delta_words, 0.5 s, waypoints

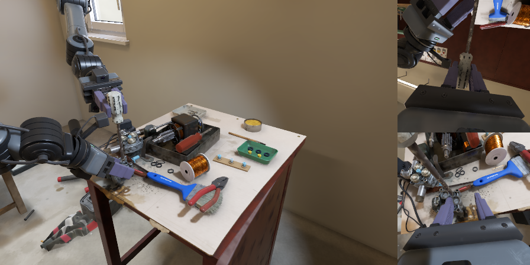R -193 382 524, 46 70 55, 76 1 -65, 50. L -194 232 554, 56 26 -78, 81 0 58, 28. Base. Camera 440, 0 47 88, 100 -1 0

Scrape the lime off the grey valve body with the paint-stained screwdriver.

R left 1 down 6 near 1 tipnear 1 close 1 L right 3 away 8 tipaway 0 close 28 B500500500
